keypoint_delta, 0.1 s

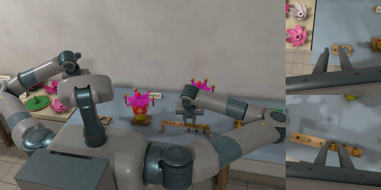R 168 851 990, 7 92 38, 99 0 -17, 30. L -372 707 1137, 4 91 42, 100 0 -8, 30. Base. Camera 928, -5 56 83, 100 8 0

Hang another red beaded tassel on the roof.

R500500500523500496477500504 L500500500 B500500500
